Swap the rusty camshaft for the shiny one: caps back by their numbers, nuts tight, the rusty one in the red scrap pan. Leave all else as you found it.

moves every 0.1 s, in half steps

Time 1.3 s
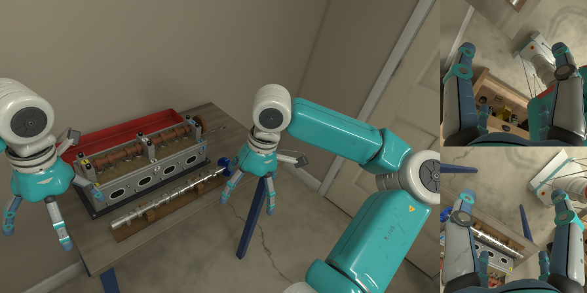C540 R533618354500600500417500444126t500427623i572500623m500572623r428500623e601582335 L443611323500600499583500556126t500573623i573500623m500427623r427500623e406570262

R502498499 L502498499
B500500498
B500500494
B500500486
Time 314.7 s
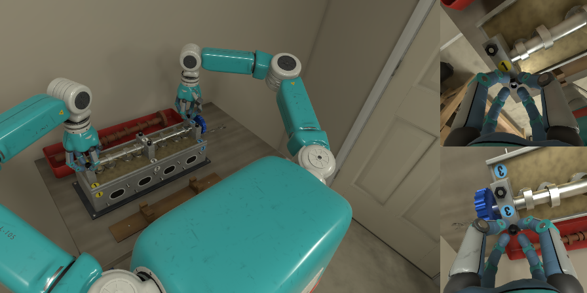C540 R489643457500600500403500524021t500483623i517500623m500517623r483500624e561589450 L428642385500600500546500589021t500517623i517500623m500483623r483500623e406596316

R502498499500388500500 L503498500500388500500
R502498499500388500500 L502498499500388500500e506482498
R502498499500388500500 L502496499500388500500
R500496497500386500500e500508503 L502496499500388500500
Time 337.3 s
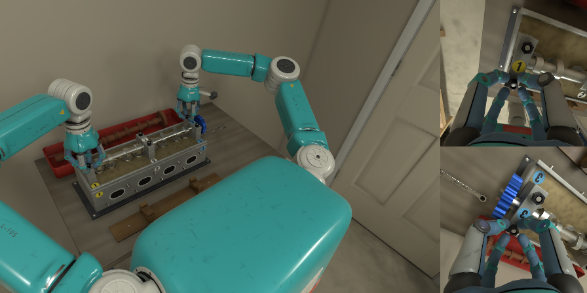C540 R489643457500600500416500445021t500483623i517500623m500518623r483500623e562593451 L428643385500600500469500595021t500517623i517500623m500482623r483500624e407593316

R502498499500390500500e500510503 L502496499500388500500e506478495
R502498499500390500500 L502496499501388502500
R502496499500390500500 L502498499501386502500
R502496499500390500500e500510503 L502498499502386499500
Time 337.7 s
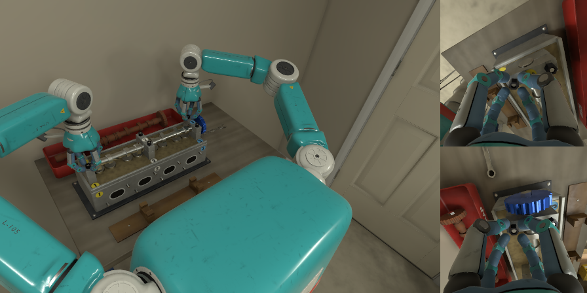C540 R489643457500600500482500402021t500483623i517500623m500518623r483500623e561595452 L429643385500600500409500541021t500517623i517500623m500482623r483500624e409589315

R502498499500390500500 L500498500502388499500
R502496499500392500500 L502496499500388500500
R502498499500390500500e500508503 L503496497500386500500
R502498499500390500500 L502496499500386500500
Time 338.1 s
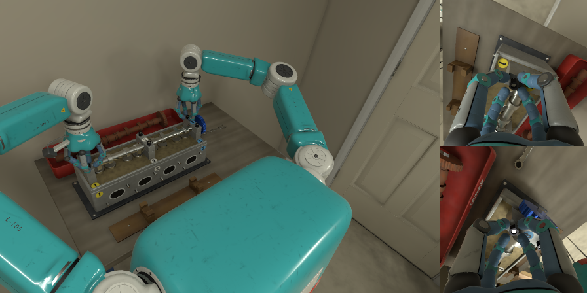C540 R489644457500600500559500419021t500483623i517500623m500518623r483500623e561597453 L429643385500600500408500460021t500517623i517500623m500482623r483500623e410585315

R502496499501398502500 L500496497500396500500
R502496499501436502500 L502498499500434500500
R502498499500476500500
hold
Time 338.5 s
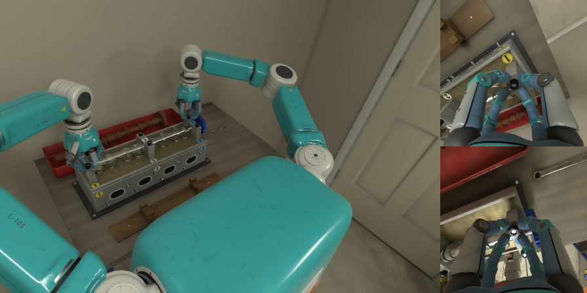C540 R489643457500600500590500457021t500483623i517500623m500518623r483500623e561599454 L429643385500600500439500420021t500517623i517500623m500482623r483500623e411583315

hold
R502496499500504500500t500505500i496500500m500496500r505500500 Lt500495500i496500500m500504500r505500500
R502498499500506500500t500506500i495500500m500495500 L500496500501504502500i495500500m500505500r506500500
R502498499500506500500i495500500m500495500r506500500 L499496498501506502500t500494500i495500500m500505500
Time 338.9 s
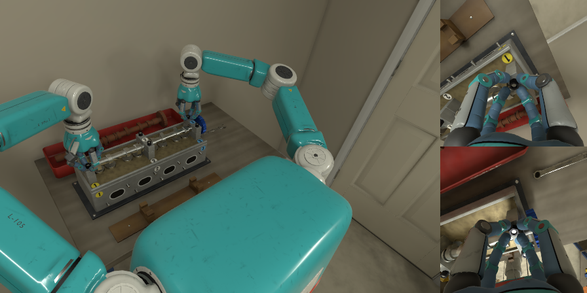C540 R489644457500600500589500455016t500486624i515500623m500515623r485500624e561599454 L428643385500600500438500421016t500514624i515500623m500485623r485500624e411583315

R503498497500508500500t500506500i495500500m500495500r506500500 L500496497500510500500i495500500m500506500r506500500
R503498497500522500500t500506500i499500500m500495500r504500500 L502496499500524500500t500500499i495500500m500505500r506500500
R502498499500540500500t500501499m500494499r501500499 L502498499500544500500m500501499r501500499
R502498499500568500500t500510494i485500492m500487493r515500492e500490497 L502498499500574500500t500489494i487500492m500514492r514500491e496508501
